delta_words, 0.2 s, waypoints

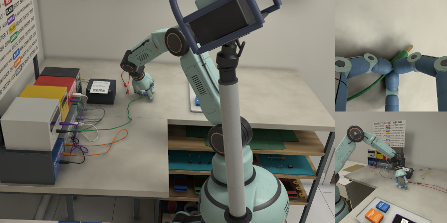R -38 825 1556, 31 84 45, 95 -28 -14, 5, tips 0 -9 132, 10 6 131, -9 7 132. Base. Camera 1683, 3 51 86, 100 -6 0

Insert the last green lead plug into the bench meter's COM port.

R up 15 tipaway 0 close 5t500504497i496498498m506495496 B500500500
